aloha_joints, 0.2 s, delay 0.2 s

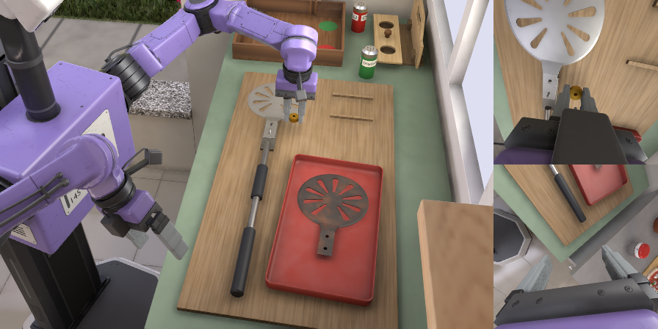R joints 153 56 66 127 86 95 -45, 408 -158 185, 41 11 -90, 90 -16 40, 94. L joints 131 77 61 106 59 123 -90, 452 398 60, 0 0 -100, 97 26 0, 24. Torso joints 599. Camera 793 -631 969, -30 64 -71, 91 41 -1
[2.286, 1.350, 1.071, 1.847, 1.028, 2.143, -1.576, 0.25, 2.675, 0.984, 1.144, 2.217, 1.493, 1.658, -0.782, 1.00, 0.599]

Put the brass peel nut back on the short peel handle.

[2.270, 1.363, 1.098, 1.874, 1.019, 2.156, -1.100, 0.00, 2.675, 0.985, 1.144, 2.218, 1.493, 1.658, -0.782, 1.00, 0.599]
